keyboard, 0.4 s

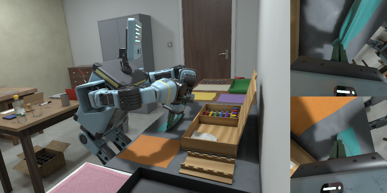R 101 432 1054, -26 96 12, -69 -27 68, 2. L 201 433 1233, -23 96 13, -93 -26 26, 2. Base. Camera 495, -2 25 97, 100 9 0

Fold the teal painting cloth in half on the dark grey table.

R> d18 f22 s9 i2 j4 L> d19 f21 s9 i2 j4 z2
